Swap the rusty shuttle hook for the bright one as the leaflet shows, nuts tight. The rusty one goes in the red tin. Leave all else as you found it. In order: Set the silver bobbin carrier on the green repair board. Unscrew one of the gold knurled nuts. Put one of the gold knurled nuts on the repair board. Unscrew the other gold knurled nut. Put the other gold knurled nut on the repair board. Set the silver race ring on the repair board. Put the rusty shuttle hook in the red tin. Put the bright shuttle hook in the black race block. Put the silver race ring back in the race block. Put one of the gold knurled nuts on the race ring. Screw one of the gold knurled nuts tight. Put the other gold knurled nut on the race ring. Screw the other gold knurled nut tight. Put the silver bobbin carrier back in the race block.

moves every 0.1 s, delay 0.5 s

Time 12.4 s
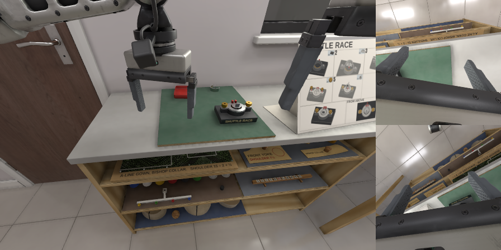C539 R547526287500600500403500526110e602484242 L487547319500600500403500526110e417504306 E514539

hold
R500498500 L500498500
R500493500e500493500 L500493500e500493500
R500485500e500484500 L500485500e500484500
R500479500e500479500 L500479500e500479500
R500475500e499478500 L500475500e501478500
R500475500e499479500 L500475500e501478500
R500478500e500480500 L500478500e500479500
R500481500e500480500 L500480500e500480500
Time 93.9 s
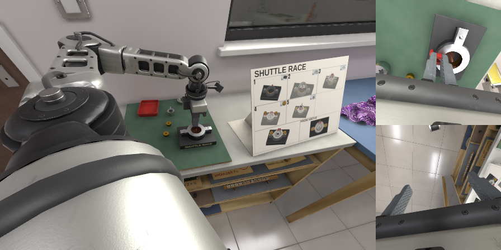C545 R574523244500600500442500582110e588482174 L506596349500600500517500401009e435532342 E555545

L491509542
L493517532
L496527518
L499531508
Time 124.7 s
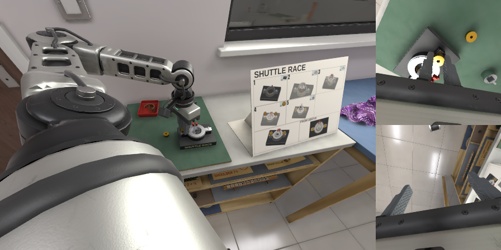C545 R574524244500600500442500582110e588482174 L496598340500600500444500583019e425529336 E555545

L500500500500454500500
L500500500500445500500
L500500500500445500500e500503501
L500500500500445500500
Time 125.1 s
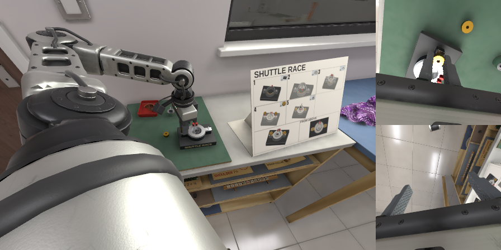C545 R574524244500600500442500582110e588482174 L496598340500600500462500592019e425529336 E555545

L500500500500445500500
L500500500500445500500
L500500500500445500500
L500500500500445500500
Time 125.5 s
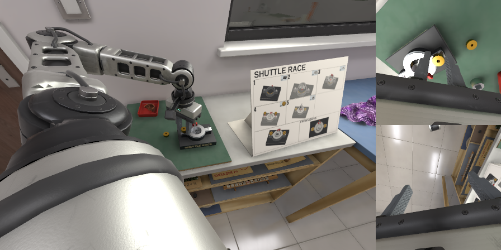C545 R574524244500600500442500582110e588482174 L496598340500600500414500550030e425529336 E555545

L500500500500445500500
L500500500500445500500
L500500500500445500500
L500500500501445500500
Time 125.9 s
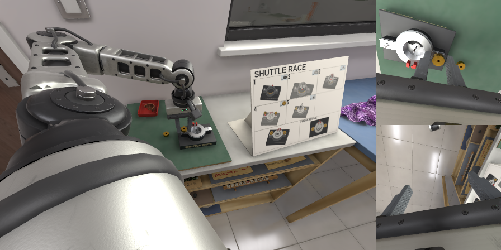C545 R574523244500600500442500582110e588482174 L496598341500600500405500470030e425529336 E555545

L500500500501444500500
L500500500500445500500
Re501500500 L500500500500445500500e499503499
L500500500500445500500
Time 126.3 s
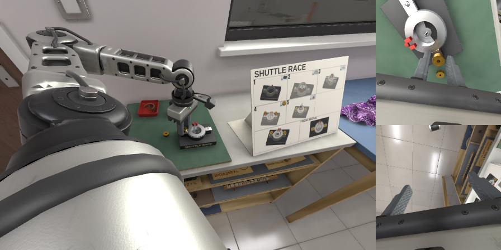C545 R574523244500600500442500582110e588482174 L496598340500600500458500409030e425529336 E555545

L501500500500445500500
L500501500500445500500
L500500500501445500500
L500500500500445500500
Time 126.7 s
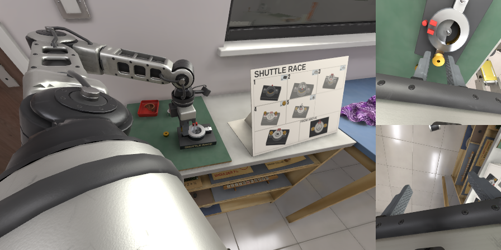C545 R574523244500600500442500582110e588482174 L496598341500600500539500408030e425529336 E555545

L500500500500445500500
L500500500500445500500
L500500500500445500500
L500500500500445500500
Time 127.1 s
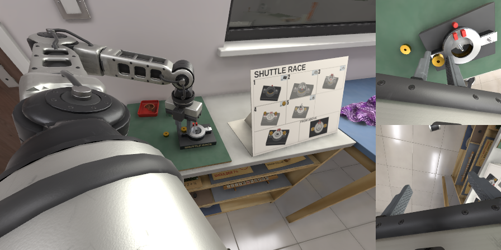C545 R574523244500600500442500582110e588482174 L496598341500600500597500477030e425530336 E555545

L500500500500448500496
L500500500500467500500
L500500500500492500474
L500500500500521500500
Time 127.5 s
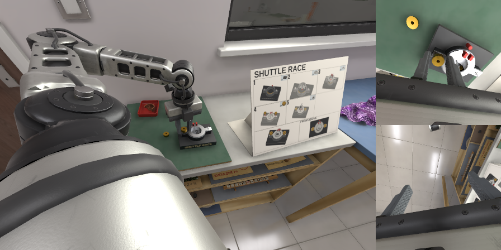C545 R574523244500600500442500582110e588482174 L496598340500600500583500556030e425529336 E555545

L500500500500544500500
L500500500500555500500
L500500500500557500500
Re500500499 L500500500500556500500e500504500
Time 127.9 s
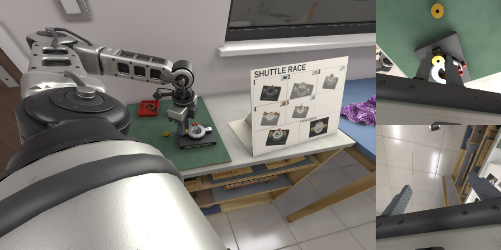C545 R574523244500600500442500582110e588482174 L496598340500600500547500588020e425529336 E555545

L500500500500556500500
L500500500500557500500
L500500500500557500500
L500500500500556500500
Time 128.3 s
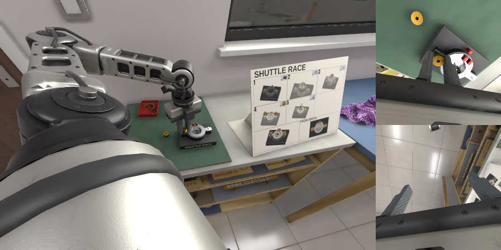C545 R574523244500600500442500582110e588482174 L496598340500600500590500543020e425529336 E555545

L500500500500556500500
L500500500500556500500
L500500500500556500500
L500500500500556500500
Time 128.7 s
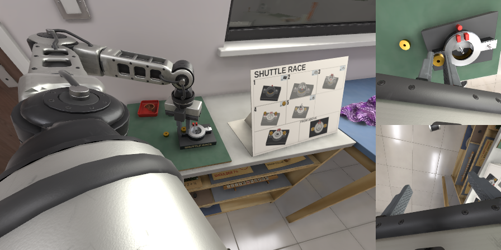C545 R574523244500600500442500582110e588482174 L496598340500600500592500460020e425530336 E555545

L500500500500556500500
L500500500500557500500
L500500500500557500500
L500500500500556500500
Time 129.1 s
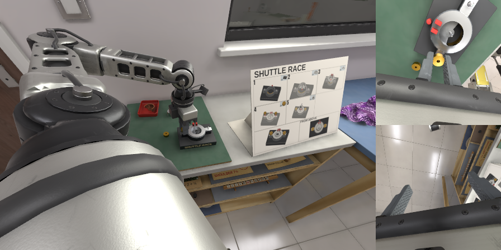C545 R574523244500600500442500582110e588482174 L496598340500600500521500402020e425530336 E555545

L500500500500556500500
L500500500500556500500
L500500500500556500500
L500500500500556500500e499502501
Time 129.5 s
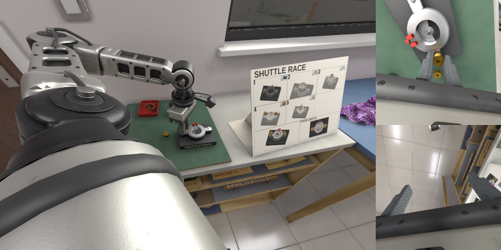C545 R574523244500600500442500582110e588482174 L496598340500600500449500414020e425529336 E555545

L500500500500557500500
L500500500500557500500
L500500500500556500500
L500499500500556501500
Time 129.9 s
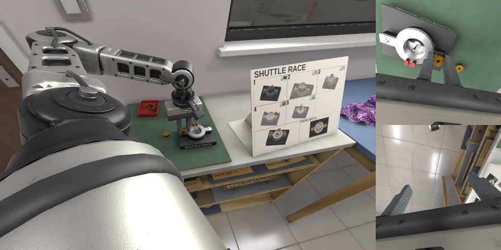C545 R574523244500600500442500582110e588482174 L496598340500600500400500492020e425529336 E555545

L500499500500552501500
L500499500500533500500
hold
hold
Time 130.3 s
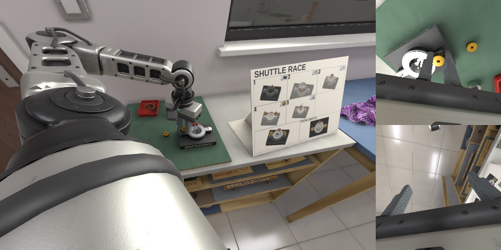C545 R574523244500600500442500582110e588482174 L496598340500600500421500562020e425529336 E555545

L500499500500500500500
hold
L500499500500496500510
L500499500500476500500
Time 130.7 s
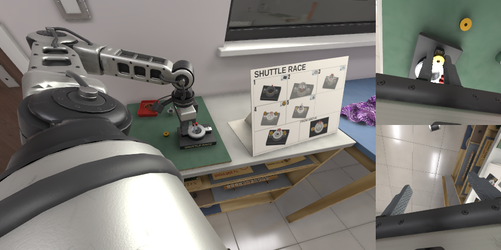C545 R574523244500600500442500582110e588482174 L496598340500600500471500596020e425529336 E555545

L500500500500456500500
L500501500500446500500
L500500500500444500500
L500500500500444500500e499503500
L500500500500444500500
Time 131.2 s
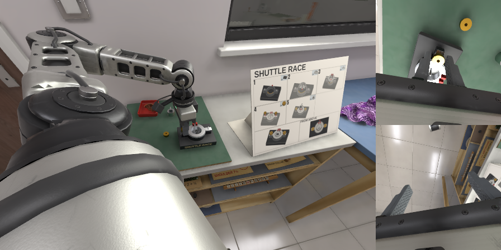C545 R574523244500600500442500582110e588482174 L496598340500600500464500593030e425529336 E555545

L500500500500444500500
L500500500500444500500
L500500500500444500500
L500500500500444500500
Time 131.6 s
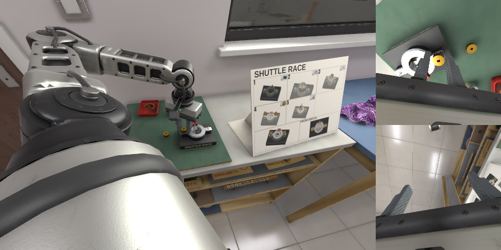C545 R574523244500600500442500582110e588482174 L496598341500600500408500539030e425529336 E555545

L500500500500444500500
L500500500500444500500
L500500500501443500500
L500500500501443500500
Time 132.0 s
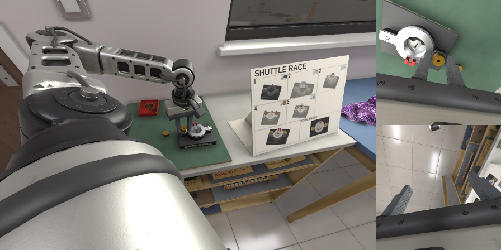C545 R574523244500600500442500582110e587482174 L496598341500600500410500457030e425529336 E555545

L500500499500444500500
L500500500500444499500
L500500500500444500500
L500500500500444500500
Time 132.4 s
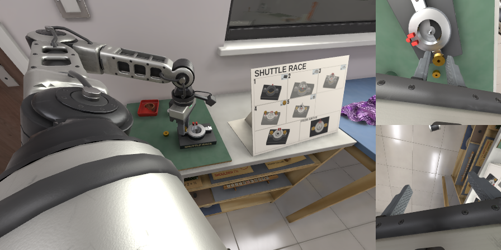C545 R574523244500600500442500582110e587482174 L496598341500600500473500404030e425529336 E555545

Re501500500 L500500500500444500500e499504500
L500500500500444500500
L500500500501444500500
L499501500500444500500
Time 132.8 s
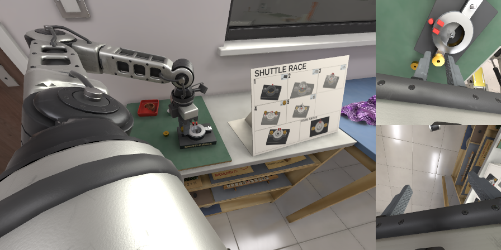C545 R574523244500600500442500582110e587482174 L496598341500600500554500416030e425528336 E555545

L500500500500444500500
L500499500500444500500
L500500500500444500500
L500500500500448500496
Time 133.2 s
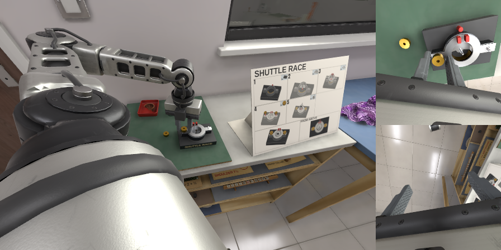C545 R574523244500600500442500582110e588482174 L496598341500600500599500485030e425529336 E555545

L500500500500467500500
L500500500500491500474
L500500500500521500500
L500500500500545500500
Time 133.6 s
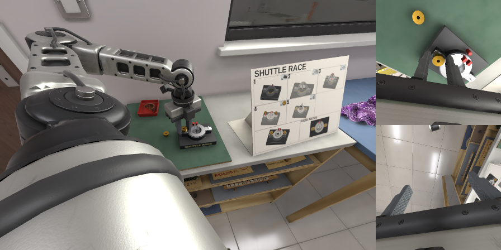C545 R574523244500600500442500582110e588482174 L496598340500600500577500564030e425529336 E555545

L500500500500555500500
L500500500500556500500
L500500500500556500500
L500500500500556501500
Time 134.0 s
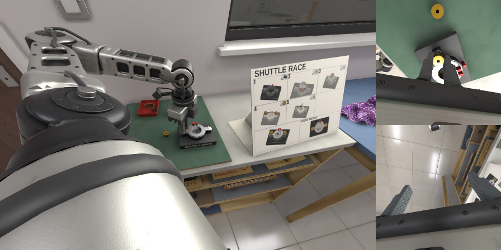C545 R574523244500600500442500582110e588482174 L496598340500600500557500582019e425529336 E555545

L500500500500556501500
L500500500500556500500
L500500500500556500500
L500500500500557500500
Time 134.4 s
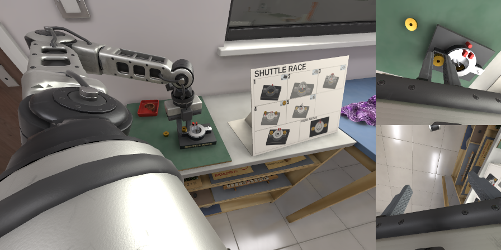C545 R574523244500600500442500582110e588482174 L496598341500600500597500523019e425529336 E555545

Re501500500 L500500500500557500500e499504500
L500500500500556500500
L500500500500556500500
L500500500500556500500
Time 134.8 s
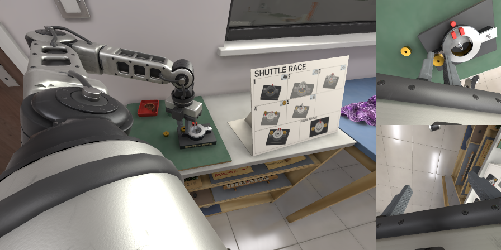C545 R574523244500600500442500582110e588482174 L496598341500600500582500442019e425529336 E555545

L500500500500556500500
L500500500500556500500
L500500500500557500500
L500500501500557500500
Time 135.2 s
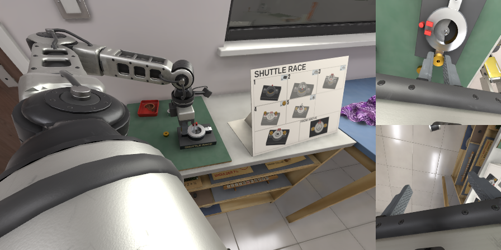C545 R574523244500600500442500582110e588482174 L496598340500600500510500401019e425530336 E555545

L500499501500556500500
L500499501500556500500
L500499501500556500500
L500499501500556500500
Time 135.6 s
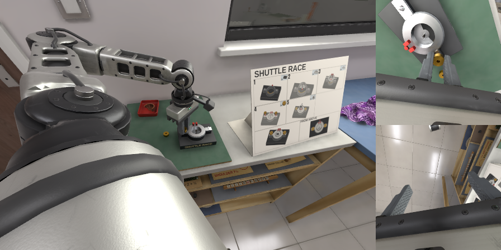C545 R574523244500600500442500582110e588482174 L496598340500600500432500427019e425529336 E555545

L500499501500556500500
L500499501500556500500
L500499501500556500500
L500499501500553500500
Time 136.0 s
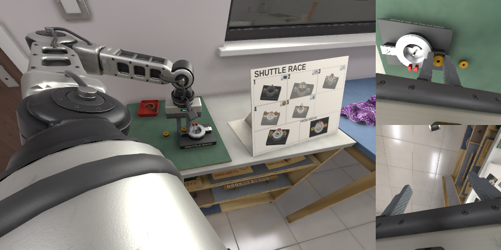C545 R574523244500600500442500582110e588482174 L496598340500600500400500503019e425529336 E555545

L500499501500533500500
hold
L500499500500502500500
hold
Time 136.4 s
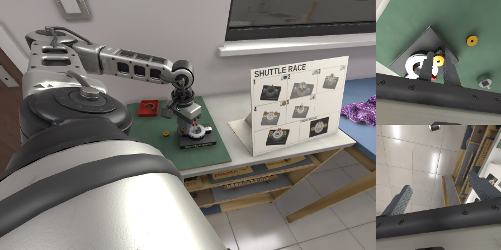C545 R574523244500600500442500582110e588482174 L496598340500600500436500577019e425529336 E555545

hold
hold
hold
hold
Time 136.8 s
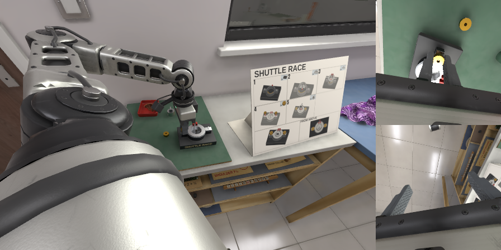C545 R574523244500600500442500582110e588482174 L496598340500600500471500596019e425529336 E555545

L500498500
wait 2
L500498500500476500511
L500498500500452500500
L499499500500444500500
L499501500500444500500
L500501500500444500500
L501500500500444500500
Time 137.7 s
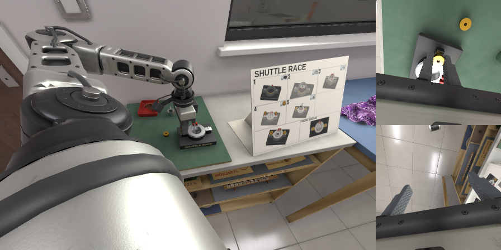C545 R574523244500600500442500582110e588482174 L496598340500600500467500594020e425529336 E555545

L500500500500444500500
L500500499500444500500
L500500499500444500500
L500500500500444500500
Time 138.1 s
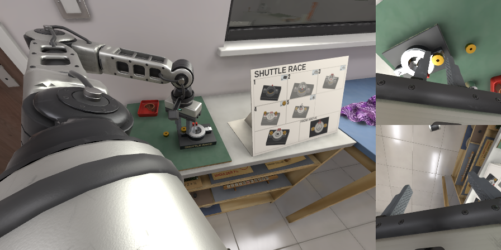C545 R574523244500600500442500582110e588482174 L495598341500600500408500539030e425528336 E555545

L500500500500444500500
L500500500500444500500
L500500500500444500500
L500500500500444500500
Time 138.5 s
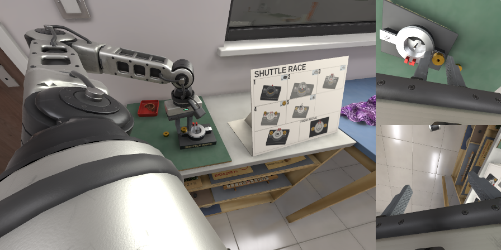C545 R574523244500600500442500582110e588482174 L496598340500600500410500457030e425528336 E555545

L500500500500444500500
L500500500501444500500e499502500
L500500500501444500500
L500500500500444500500
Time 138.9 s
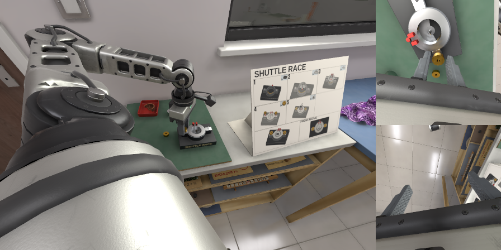C545 R574523244500600500442500582110e588482174 L496598340500600500473500404030e425528336 E555545

L500500500500444500500
L500500500500444500500
L500500500500444500500
L500500500500443500500
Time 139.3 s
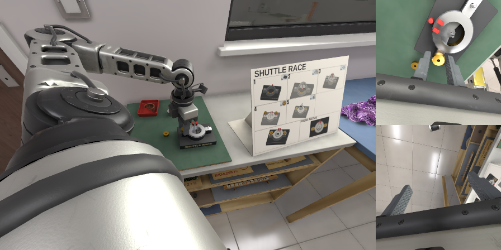C545 R574523244500600500443500582110e588482174 L496598340500600500554500416030e425528336 E555545

L500500500500444500500
L500500500500444500500
L500500500500444500500
L500500500500448500496
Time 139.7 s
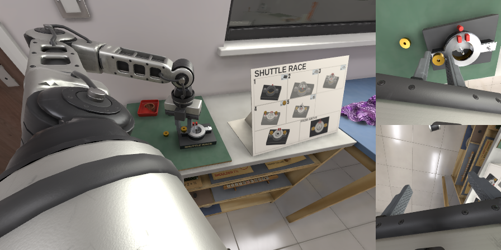C545 R574523244500600500442500582110e588482174 L496597340500600500600500495030e425528336 E555545

L500500500500467500500
L500500500500491500474
Re501500500 L500500500500521500500e499504500
L500500500500545500500
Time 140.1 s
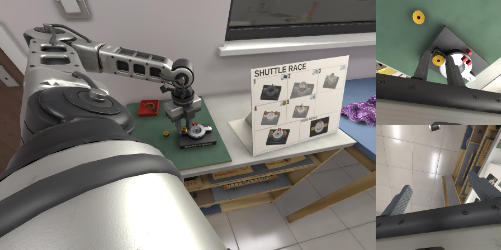C545 R574523244500600500442500582110e588482174 L496597340500600500576500564030e425528336 E555545

L500500500500555500500
L500500500500556500500
L500500500500556500500
L500500500500556500500
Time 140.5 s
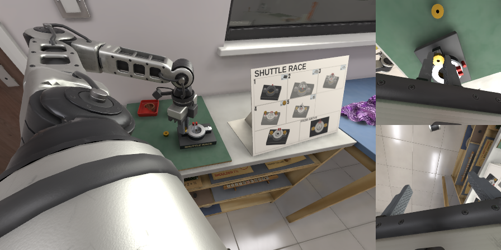C545 R574523244500600500442500582110e588482174 L496597340500600500550500586019e425527336 E555545

L500500500500556500500
L500500500500557500500
L500500500500557500500
L500500500500556500500
